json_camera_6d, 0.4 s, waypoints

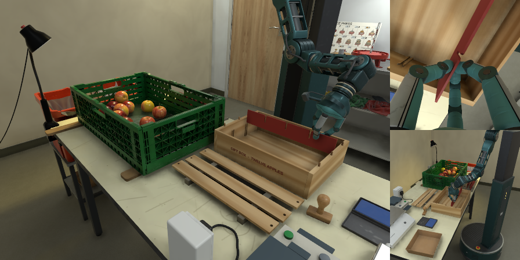R 427 15 861, -15 80 58, 76 -29 59, 0, tips 0 -11 153, 5 3 150, -5 3 151. Base. Camera 532, 0 -89 -45
{"arm": {"position": [0.427, 0.015, 0.861], "rotation": [-0.637, -0.526, 0.563, 0.756, -0.287, 0.588], "gripper": 0.000, "thumb": [0.000, -0.011, 0.153], "index": [0.005, 0.003, 0.150], "middle": [-0.005, 0.003, 0.151]}, "base": [0.000, 0.000, 0.000]}

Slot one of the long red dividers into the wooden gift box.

{"arm": {"position": [0.427, 0.026, 0.867], "rotation": [-0.638, -0.526, 0.563, 0.756, -0.287, 0.589], "gripper": 0.043, "thumb": [0.000, 0.023, 0.127], "index": [-0.029, -0.017, 0.116], "middle": [0.029, -0.017, 0.115]}, "base": [0.000, 0.000, 0.000]}
